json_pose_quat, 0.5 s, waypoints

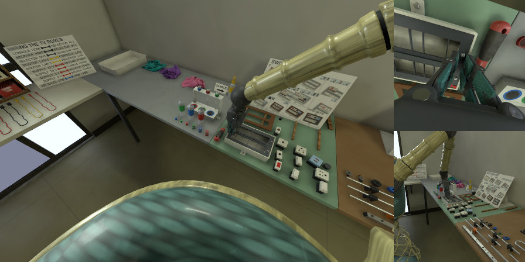R 618 -19 59, 12 -4 -99, 29 96 -1, 15. Base. Camera 123 23 601, 60 20 -77, 31 -95 0
{"arm": {"position": [0.618, -0.019, 0.059], "rotation": [0.061, 0.147, 0.987, -0.013], "gripper": 0.015}, "base": [0.000, 0.000, 0.000]}

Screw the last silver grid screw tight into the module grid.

{"arm": {"position": [0.614, -0.002, 0.059], "rotation": [0.058, -0.341, 0.938, 0.022]}}
